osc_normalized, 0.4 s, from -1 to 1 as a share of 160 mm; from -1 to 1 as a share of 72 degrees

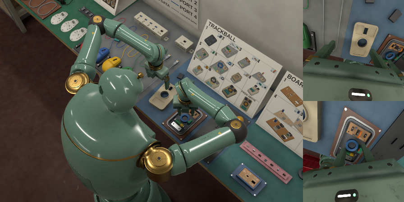R 417 -49 63, 0 0 -100, 66 -75 0, 48. L 433 159 104, 0 0 -100, 9 -100 0, 106. Base. Camera -178 -669 1551, 30 45 -84, 74 -67 -9

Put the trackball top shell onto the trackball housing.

[0.193, -0.365, 0.148, 0.000, 0.000, 0.000, 0.13, -0.006, -0.223, -0.236, -0.003, 0.001, 0.032, -0.93, 0.000, 0.000, 0.000]
